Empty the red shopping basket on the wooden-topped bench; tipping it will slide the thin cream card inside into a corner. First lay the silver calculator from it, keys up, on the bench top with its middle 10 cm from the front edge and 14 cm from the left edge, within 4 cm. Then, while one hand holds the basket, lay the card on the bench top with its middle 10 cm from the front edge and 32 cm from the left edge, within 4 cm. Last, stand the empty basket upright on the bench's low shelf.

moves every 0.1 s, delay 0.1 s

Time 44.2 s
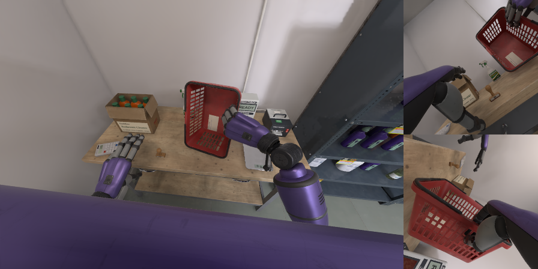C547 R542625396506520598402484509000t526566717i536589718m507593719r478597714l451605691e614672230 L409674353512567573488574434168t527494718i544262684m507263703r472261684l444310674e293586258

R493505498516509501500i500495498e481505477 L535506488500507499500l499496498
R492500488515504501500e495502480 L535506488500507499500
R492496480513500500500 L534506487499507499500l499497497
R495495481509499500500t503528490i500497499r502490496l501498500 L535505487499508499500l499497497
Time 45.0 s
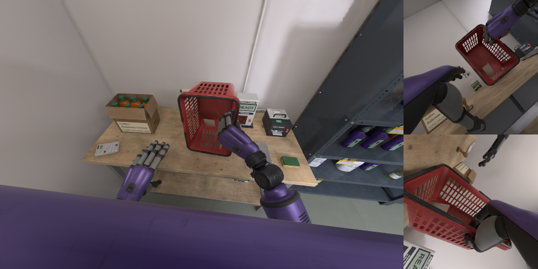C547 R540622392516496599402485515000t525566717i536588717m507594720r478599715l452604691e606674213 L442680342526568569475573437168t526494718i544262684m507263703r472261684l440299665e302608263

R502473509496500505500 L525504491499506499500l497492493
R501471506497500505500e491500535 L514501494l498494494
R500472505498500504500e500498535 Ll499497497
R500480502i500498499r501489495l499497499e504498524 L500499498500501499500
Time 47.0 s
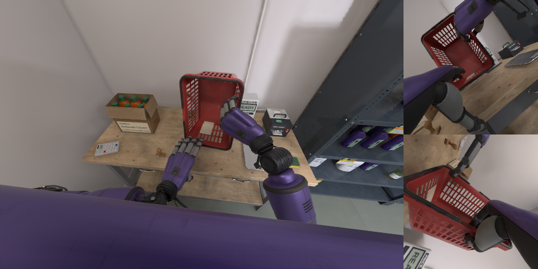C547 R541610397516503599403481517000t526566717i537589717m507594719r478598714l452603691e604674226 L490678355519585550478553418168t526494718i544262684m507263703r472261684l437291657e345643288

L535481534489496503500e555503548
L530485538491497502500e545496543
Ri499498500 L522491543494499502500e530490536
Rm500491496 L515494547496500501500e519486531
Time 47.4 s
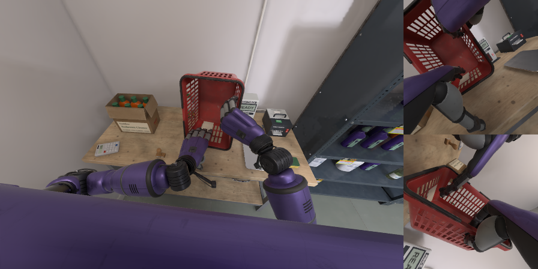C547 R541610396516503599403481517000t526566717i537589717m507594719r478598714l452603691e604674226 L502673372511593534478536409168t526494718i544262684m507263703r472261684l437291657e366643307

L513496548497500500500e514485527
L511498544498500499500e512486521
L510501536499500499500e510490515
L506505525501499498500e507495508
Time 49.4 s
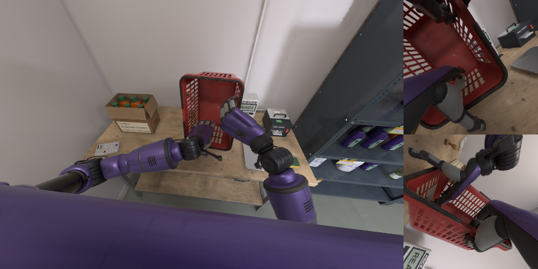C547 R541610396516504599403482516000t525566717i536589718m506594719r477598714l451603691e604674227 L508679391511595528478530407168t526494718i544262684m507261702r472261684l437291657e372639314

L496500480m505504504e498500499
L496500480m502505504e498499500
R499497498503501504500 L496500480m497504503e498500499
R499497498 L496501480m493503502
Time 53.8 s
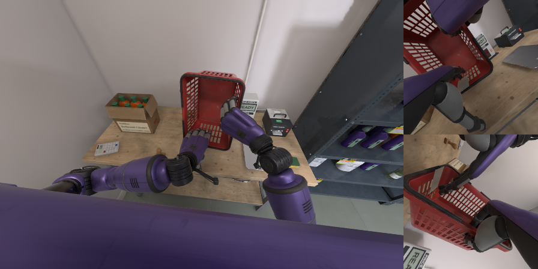C547 R541610396517503599403481517000t526566717i536590718m507594719r479598713l451601691e603674226 L499673367505596527478527406168t526494718i544262684m507263703r472261684l437291657e368643308

Re500499511 L502509509
Re500499511 L501509502503500499500
Re500499511 L500508499
Re500499511 L500506498
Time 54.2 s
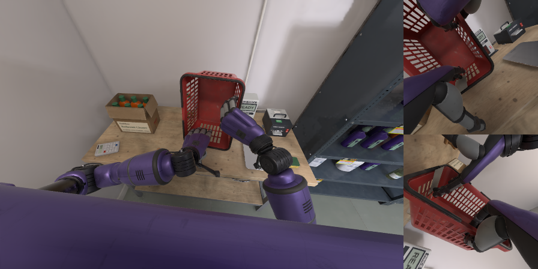C547 R541610396517503599403481517000t526566717i536590718m507593719r479598713l452601690e603674226 L499676370505596527478527406168t526494718i544262684m507262703r472261684l437291657e369643308

Re500499511 L500504497m500501501
Re499499511 Lm499502502
Re499499510 Lm499503503
Re499499509 Lm499504503
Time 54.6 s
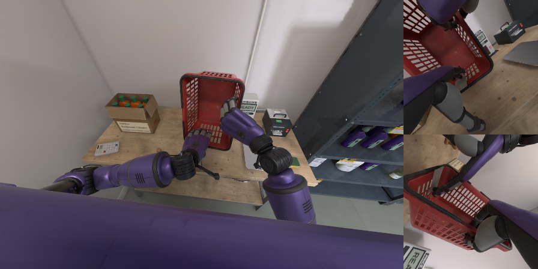C547 R541610396517503599403481517000t526566717i536590718m507593719r479598713l452601690e604674226 L500677370506596528478529407168t526494718i544262684m507261703r472261684l437291657e368643307

Re499498510 L499500499m498505503
Re500498510
Re500498510 Lm498503501
Re500498510
Re500498510 Lm499501499
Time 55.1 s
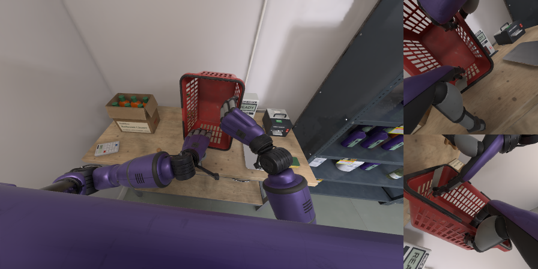C547 R541610396517503599403481517000t526566717i536590718m507594719r479598713l452601690e603674226 L499677370506596529478529407168t526494718i544262684m507263704r472261684l437291657e368643307

Re500498510 L499500497m499500500
Re500498510 L499500492m500500501
Re500498510 L499500487
Re499498510 L499500484m502502503
Re499498510 L499500484m502503503
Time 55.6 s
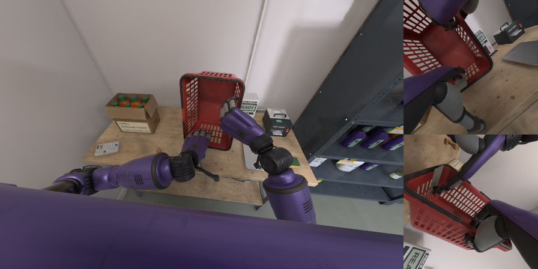C547 R541610396517503599403481517000t526566717i536590718m507593719r479598713l452601691e604674226 L499677367506596528478529407168t526494718i544262684m506261703r472261684l437291657e367644306

Re499498510 L499500484m502504503
Re499498510 L499500484m501503501
Re499498509 L499500485m500500499
Re499498509 L499500487m498498497
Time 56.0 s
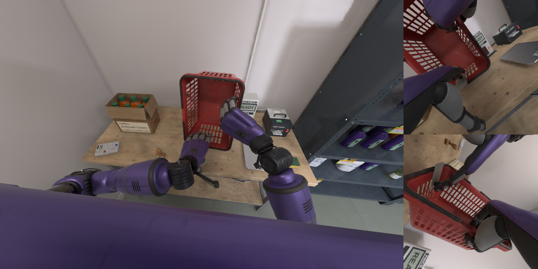C547 R541610396516503599403481517000t526566717i536590718m507593719r479598713l452601691e604674226 L498677361506596529478529407168t526494718i544262684m509263704r472261684l437291657e367646304

Re499498509 L499498492m497498497
Rt502526491m501489494r501491495l499498500e499498509 L500496496m496499498
Re499498510 L500488497499500500500m498501500
Re499498510 L500481496501500500500m501501502
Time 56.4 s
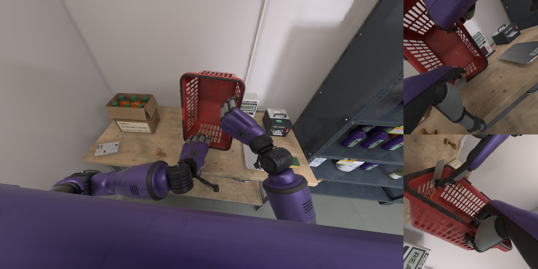C547 R541610396517503599403481517000t526566717i536590718m507593719r479598712l451601691e603674226 L498676357506596528478529407168t526494718i544262684m505261701r472261684l437291657e368646303

Rr500492496l500496499e500498510 L498483491506500499500m502501502
Re500498510 L497491486512500498500
Re500498511 L495499479515500497500m501501501
Re500498511 L494502476515500497500
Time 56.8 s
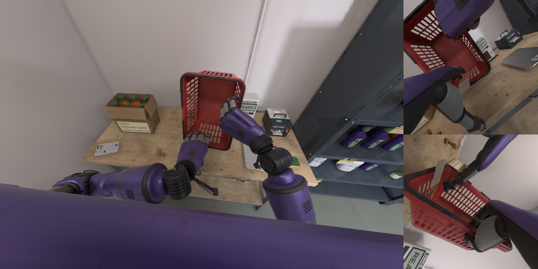C547 R541610396517503599403481517000t526567717i536590718m507593719r478597712l451600691e603674226 L497670354509591540480541411168t526494718i544262684m507262703r472261684l437291657e365648299

Re500498510 L496503483509501498500
Re500498510
Rr501493497e500498510
Re500498510
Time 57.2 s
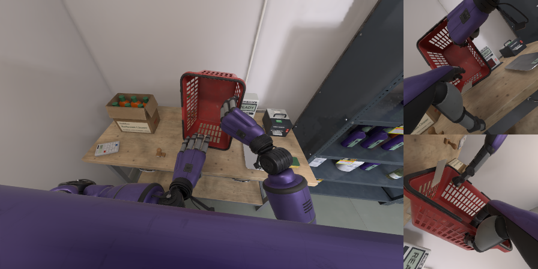C547 R541610396517503599403481517000t526567717i536590718m507593719r478597712l451600691e603674226 L496670350511585551481552417168t526494718i544262684m507262703r472261684l437291657e362649295

Re500498510
Rt501526491e500498510
Rl501497499e500498510 L500499498501500500500t500513500i496531522m500544515r505546525l508515514
Re500498511 L499499502505500499500t500505500i493575535m500567516r506567528l514537527
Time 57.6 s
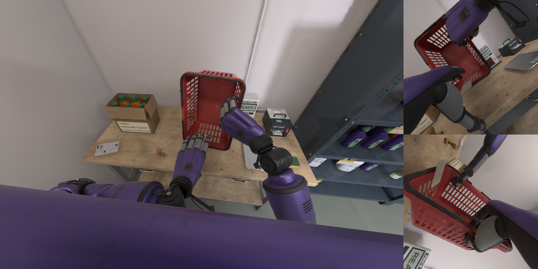C547 R541610396517503599403481517000t526567717i536590718m507593719r478597712l451600691e603674226 L496670350511586550480551416168t526494718i544263685m507264704r472262686l438291658e362649295

Re500498511 L497498505510500498500i494568529m500555510r505556520
Re500498511 L495496508514501497500t500498499i497543511l506520512
Re500498510 L495495509515501496500t500499500i499519502m500509500r500513501
Re500498510 L494497510515501496500t500499499i500514500m500512500r500512500l500504502
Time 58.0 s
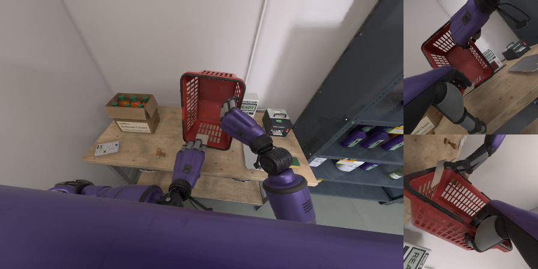C547 R541610397517503599403481517000t526567717i536590718m507593719r478597712l451600691e603674226 L495668354514577563482564426139t526499718i537339719m507329719r478328713l451327684e356648292

Re500498510 L495497510515501496500t500495499i500512500m500512500r500512500l500508504
Re500498510 L495497510514501497500t500491500i500512500m500512500r500512500l500508504
Re500498510 L495498510513502497500t500487500i500513500m500512500r500512500l501509503
Re500498510 L495497510513502497500t500488500i500512500m500512500r500512500l501510503
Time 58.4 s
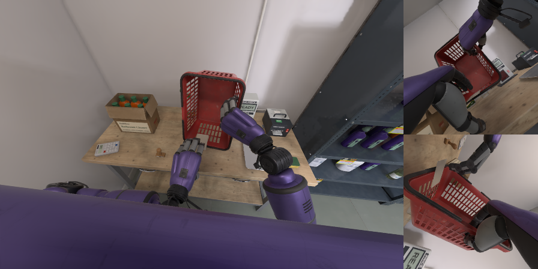C547 R541610396517503599403481517000t526567717i536590718m507593719r478597712l451600691e603674226 L493665360518559578485580443115t526492718i537357719m507344719r478345713l451336688e351646291

Re500498510 L496498508511501497500t500489500i500512500m500512500r500512500l500511502
Re500498510 L498499504506500498500t500489500i500512500m500512500r500512500l500516502
Re500498510 Lt500489500i500512500m500512500r500512500l500513500
Re500498510 Lt500490500i500512500m500512500r500512500l500511500
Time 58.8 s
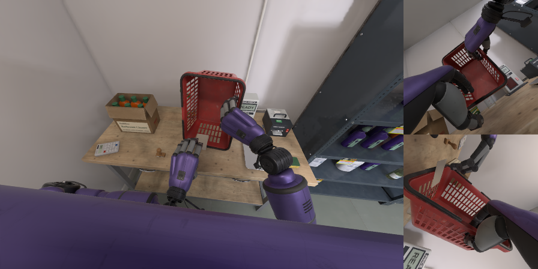C547 R541610396517503599403481517000t526567717i536590718m507593719r478597712l451600691e603674226 L491664364522547586487588455084t526476717i537373719m507361719r478361713l452354691e350645290

Re500498510 Lt500491500i500505500m500512500r500512500l500511500
Re500498510 Lt500491500i500504500m500512500r500512500l500512500
Re500498510 Lt500490500m500512500r500511500l500512500
Re500498510 Lt500490500m500505500r500505500l500511500
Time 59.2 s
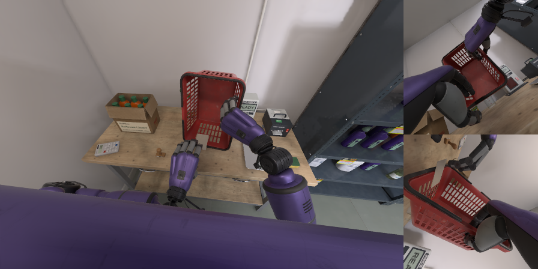C547 R541610396517503599403481517000t526567717i536590718m507593719r478597712l451600691e603674226 L492664364521548585487588454059t526464718i537382719m507376719r478377713l452369691e350645290

Re500498510 Lt500490500m500504500r500503500l500505500
Re500498511 Lt500496499i500504499l500504500
Re500498511 Lt500499500i500501500
Re500498511 Lt500497500i500502500
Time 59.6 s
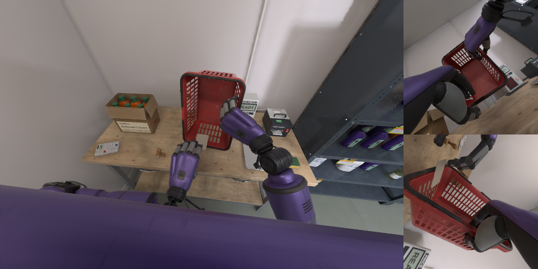C547 R541610396517503599403481517000t526567717i536590718m507593719r478597712l451600691e603674226 L492664364521548585487588454045t527455717i536385719m507382719r478382713l452378691e350645290

Re500498511 Lt501489498i500504499m500502499
Re500498511 L500499499t500499500i500499500m500501500
Re500498511
Re500498510
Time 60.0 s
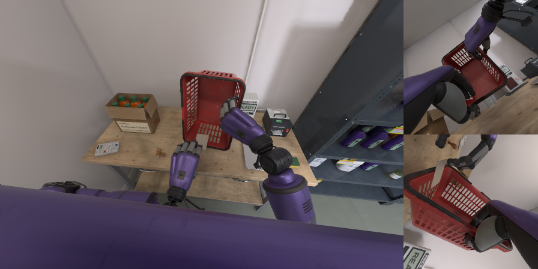C547 R541610396517503599403481517000t526567717i536590718m507593719r478597712l451600691e603674226 L492664364521548585487588454042t527452717i537384719m507383719r478382713l452378691e350645291

Re500498510
Re500498510
Re500498510
Rr501494497e500498510
Re500498510
Re500498510 L502500503t500496500i500504500m500505500r500505500l500505500
Re500498510 L506501510500499500500
Re500498510 L509501516500498500500i500504500m500505500r500505500l500505500
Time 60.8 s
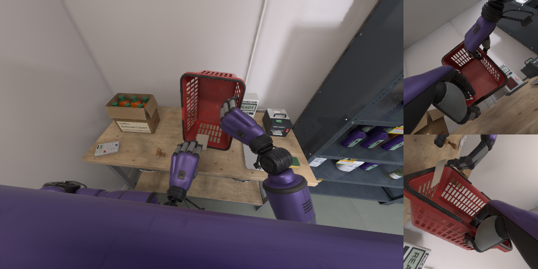C547 R541610397517503599403481517000t526567717i536590718m507593719r478598712l451600691e603674226 L492664366521548585487588454039t527451717i537386719m507386719r478384713l452381691e352645292

Re500498510 L509501517501497501500t500497500i500504500m500505500r500505500l500505500
Re501498511 L509501515t500497500i500504500m500505500r500505500l500505500
Re501498511 L508501513500498500500i500504500m500505500r500505500l500505500
Re501498510 L505500509t499497500i500504500m500505500r500505500l500505500
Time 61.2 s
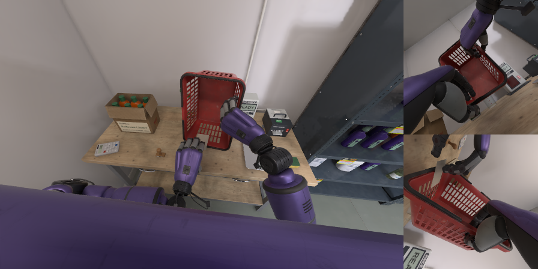C547 R541610396517503599403481517000t526567717i536590718m507593719r478598712l451600691e603674226 L496665374518547586489588454030t527447717i536391719m507392719r478391713l452388691e358647295

Re501498510 L502500503t499497500i500504500m500505500r500505500l500505500
Re501498511 Lt500496500i500504500m500505500r500505500l500505500
Re501498511 Lt500496500i500504500m500505500r500505500l500505500
Rt500526491m501488494r501495498e500498510 Lt500496500i500504500m500505500r500505500l500505500
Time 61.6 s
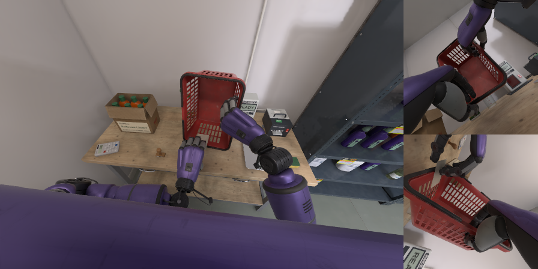C547 R541610396517503599403481517000t526567717i536590718m507594719r478598712l451600691e603674226 L497665376517548586489588454020t526443717i536396719m507399719r478397713l452394691e359647295

Re500498510 Lt500496500i500505500m500505500r500505500l500505500
Re500498511 Lt500496500i500505500m500505500r500505500l500505500
Re500498511 Lt500496500i500505500m500505500r500505500l500505500
Re500498511 Lt500496500i500505500m499500500r500505500l500505500
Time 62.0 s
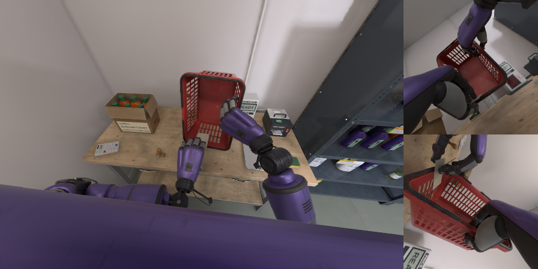C547 R541610396517503599403481517000t526567717i536590718m507593719r478598712l452600691e603674226 L497665375517548586489588454009t527438717i536402719m507405720r478404713l452401691e359647295

Re500498511 Lt500496500i500505500
Re500498511 Lt499500500i500501500m500502499r500504500l500503500
Re500498511 Lt500497499i500502499m500504499l500503500
Re500498511 L500495495502500500500t501493498i500504498
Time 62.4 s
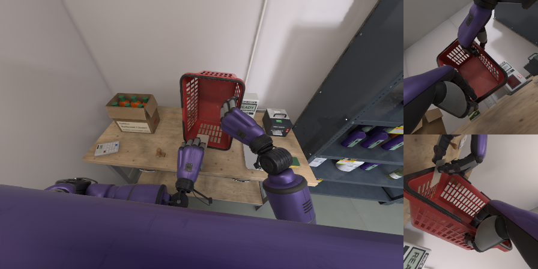C547 R541610396517503599403481517000t526567717i536590718m507593719r478598712l452600691e603674226 L497665375517548586489588454005t526436718i537405720m507405719r478409713l452406691e359647295

Re500498511 L498486489504500499500t501490497i500505498m500503499
Re500498511 L495481482505500499500
Re500498510 L491480476505500499500t500492498i500505499m501504499r500502500l500501500
Re499498510 L488483471t500494498
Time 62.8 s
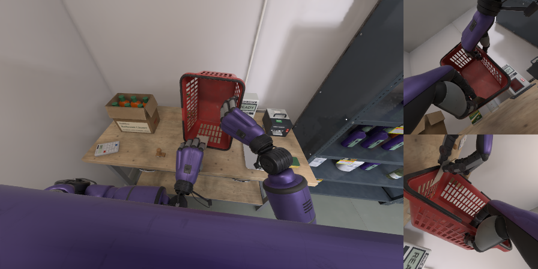C547 R541610396517503599403481517000t526567717i536590718m507594719r478598712l452600691e604674226 L495659370518542589490591459000t527431716i537407719m507407719r478410713l452407691e356647293

Re499498510 L487486469i499505498m500504498
Re499498510 L487488470t500493498i499505498
Re499498510 L488491474500499500500m500503499r500502499
Re499498510 L492494481
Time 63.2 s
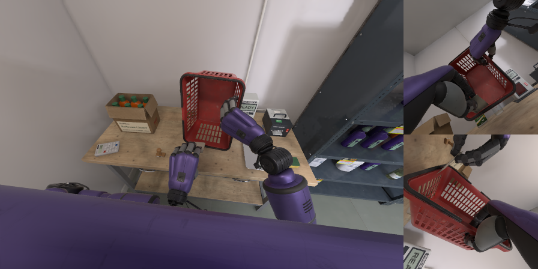C547 R541610397517503599403481517000t526567717i536590718m507594719r478598712l452600691e604674226 L490653358518541589490591460000t527431716i536408719m507409718r478412713l452408691e351647288

Re499498510 L497497491
Re499498510
Re500498510
Re500498510
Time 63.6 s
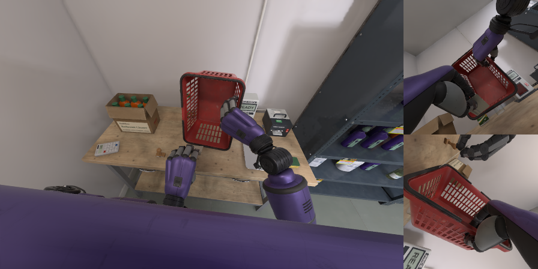C547 R541610396517503599403481517000t526567717i536590718m507594719r478598712l452600691e603674226 L488652354517542589491591460000t527431716i536408719m507410719r478412713l452408691e351647287

Re500498510
Re500498510
Re500498510 L493499498
Re500498511 L481497498
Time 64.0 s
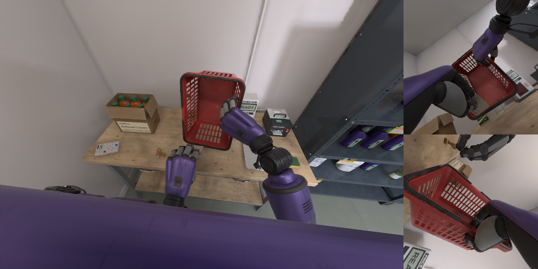C547 R541610396517503599403481517000t526567717i536590718m507594719r478598712l452600691e603674226 L488652355517541589491591460000t527431716i536408719m507410719r478413713l452408691e350647287

Re500498511 L468496497
Re500498510 L457495497
Re499498510 L451494498501498500500
Re499498510 L450494499501496500500
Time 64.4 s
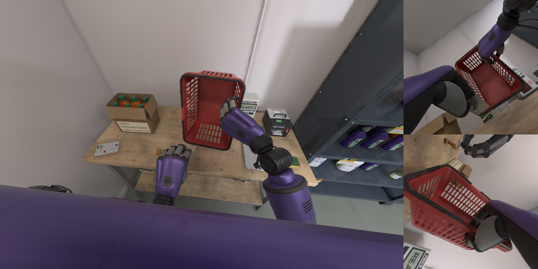C547 R541610396516503599403481517000t526567717i536590718m507594719r478598712l452600691e604674226 L472651354518542589490591459000t527431716i536408719m507410719r478413713l452408691e333636283

R501497498499499503500 L450495500501494500500
R504495496497496503500e529490524 L449495502501493500500
R507493495494493503500e547485532 L449495503501493500500
R511492495491490504500e553480538 L449495503501492500500
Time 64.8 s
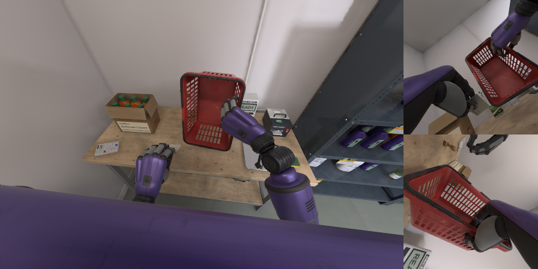C547 R541610396514506599403481515000t526567717i536590718m507594719r478598712l452600691e609673229 L453649355513542590493591459000t527431716i536408719m507410719r478413713l452408691e321627278

R512492495489488504500e556475541 L449495502501492500500
R512491495488488504500e557470541 L449495501501492500500
R513491495488489505500e552467538 L449495502501491500500
R514492495488490505500e545467534 L449495502501491500500
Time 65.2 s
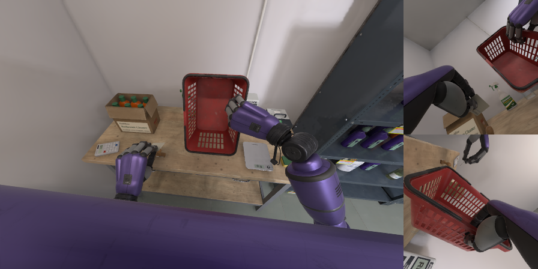C547 R545609394496526596402482500000t526567717i536590718m507593719r478598712l452600691e639660246 L427647356505542591498591458000t527431716i536408719m507410719r478413713l452408691e305609269

R515493493487490506500r500496498l501496499e538469529 L448495502501491501500
R517494492487491507500e530472523 L448495502501492501500
R519495491486493508500i500497499e523476518 L450498504501490500500
R521497491486495508500e517480514 L452503506500487500500
